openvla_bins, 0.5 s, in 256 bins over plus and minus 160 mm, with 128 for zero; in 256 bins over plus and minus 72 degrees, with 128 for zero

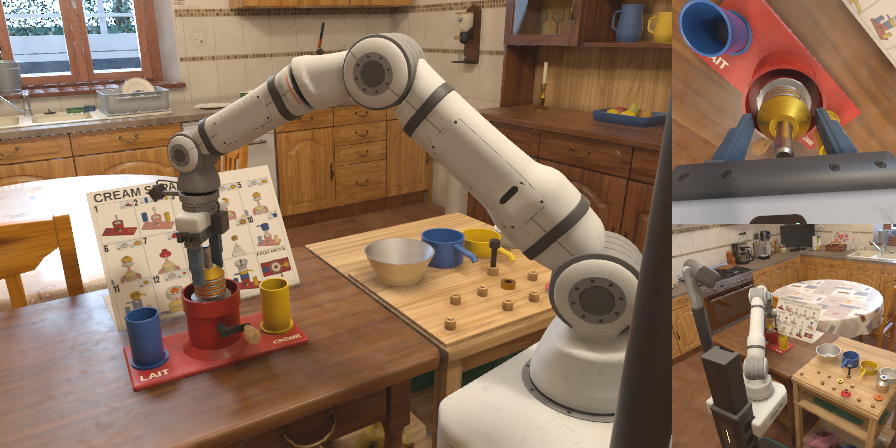R -237 85 1022, 3 94 33, 23 -33 92, 67. Base. Camera 582, -3 -94 -33

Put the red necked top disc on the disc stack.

143 110 126 128 128 128 156 128 128 128
